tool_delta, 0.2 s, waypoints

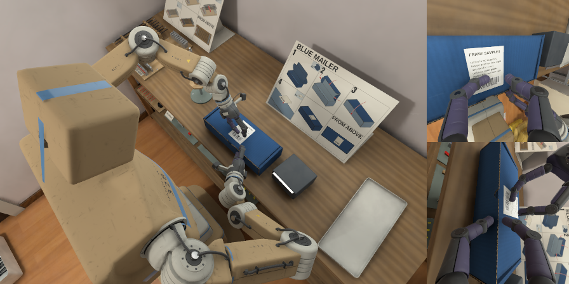R -14 952 452, 12 47 87, 43 -82 38, 14, tips 0 -16 146, 0 15 147. L -3 931 528, 33 88 -35, 58 -48 -65, 27, tips 0 21 146, 0 -22 146. Base. Camera 1029, -11 88 46, 99 12 0

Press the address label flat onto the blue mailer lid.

R500500500500500500499t500500501i500500500 L489497505500499499519t500500500i500482504 B500500500
